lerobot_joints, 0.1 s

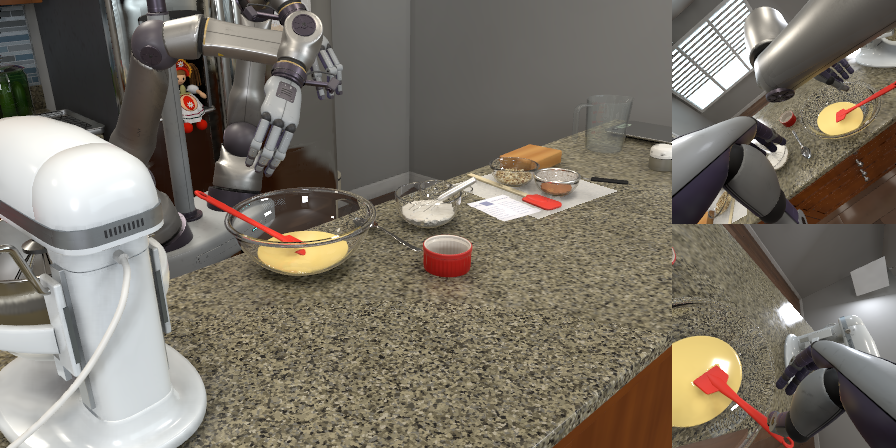R joints -25 26 85 -56 99 77, 474 -283 200, -38 -23 -89, 57 -82 -4, 32, tips 17 27 137, 25 75 138, 5 76 138, -14 76 134. L joints -55 11 96 -35 61 41, 392 -2 276, 0 0 -100, -93 37 0, 106, tips 17 12 136, 28 -115 137, 6 -116 138, -18 -116 134. Camera 1148 -1169 542, -47 79 -39, 87 50 -4
{"right_j1.pos": -25.5, "right_j2.pos": 26.4, "right_j3.pos": 85.0, "right_j4.pos": -55.9, "right_j5.pos": 99.0, "right_j6.pos": 77.3, "right_grip.pos": 30, "right_thumb_x.pos": 16.5, "right_thumb_y.pos": 27.1, "right_thumb_z.pos": 137.0, "right_index_x.pos": 24.6, "right_index_y.pos": 75.1, "right_index_z.pos": 138.2, "right_middle_x.pos": 5.5, "right_middle_y.pos": 75.8, "right_middle_z.pos": 137.9, "right_ring_x.pos": -14.0, "right_ring_y.pos": 75.7, "right_ring_z.pos": 134.1, "left_j1.pos": -55.0, "left_j2.pos": 10.6, "left_j3.pos": 95.7, "left_j4.pos": -34.7, "left_j5.pos": 60.8, "left_j6.pos": 41.1, "left_grip.pos": 100, "left_thumb_x.pos": 16.6, "left_thumb_y.pos": 12.1, "left_thumb_z.pos": 135.8, "left_index_x.pos": 28.4, "left_index_y.pos": -114.9, "left_index_z.pos": 137.3, "left_middle_x.pos": 5.5, "left_middle_y.pos": -115.6, "left_middle_z.pos": 137.8, "left_ring_x.pos": -17.6, "left_ring_y.pos": -116.0, "left_ring_z.pos": 133.8}

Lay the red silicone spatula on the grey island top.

{"right_j1.pos": -23.4, "right_j2.pos": 35.0, "right_j3.pos": 80.3, "right_j4.pos": -56.6, "right_j5.pos": 102.2, "right_j6.pos": 80.9, "right_grip.pos": 21, "right_thumb_x.pos": 16.6, "right_thumb_y.pos": 28.1, "right_thumb_z.pos": 137.0, "right_index_x.pos": 24.6, "right_index_y.pos": 73.1, "right_index_z.pos": 138.2, "right_middle_x.pos": 5.5, "right_middle_y.pos": 74.8, "right_middle_z.pos": 137.9, "right_ring_x.pos": -13.4, "right_ring_y.pos": 74.7, "right_ring_z.pos": 134.1, "left_j1.pos": -55.0, "left_j2.pos": 10.6, "left_j3.pos": 95.7, "left_j4.pos": -34.6, "left_j5.pos": 60.8, "left_j6.pos": 41.1, "left_grip.pos": 100, "left_thumb_x.pos": 16.6, "left_thumb_y.pos": 12.1, "left_thumb_z.pos": 135.8, "left_index_x.pos": 28.4, "left_index_y.pos": -114.9, "left_index_z.pos": 137.3, "left_middle_x.pos": 5.5, "left_middle_y.pos": -115.6, "left_middle_z.pos": 137.8, "left_ring_x.pos": -17.6, "left_ring_y.pos": -116.0, "left_ring_z.pos": 133.8}
